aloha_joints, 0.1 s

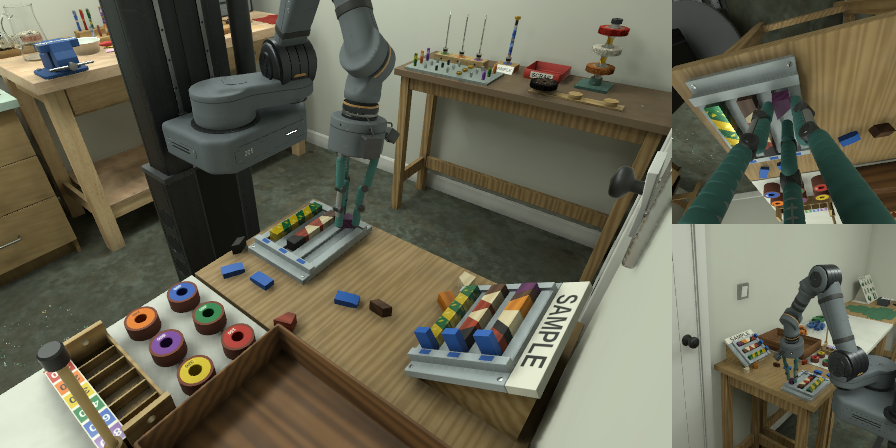R joints -65 81 22 127 -32 34 54, 407 0 53, 1 -20 -98, 86 49 -9, 26. Torso joints 732. Base. Camera 829 -522 531, -52 61 -59, 76 64 -1
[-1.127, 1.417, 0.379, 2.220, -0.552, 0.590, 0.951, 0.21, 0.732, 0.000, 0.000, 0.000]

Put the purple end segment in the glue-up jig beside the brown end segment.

[-1.141, 1.433, 0.417, 2.227, -0.565, 0.536, 0.993, 0.18, 0.732, 0.000, 0.000, 0.000]
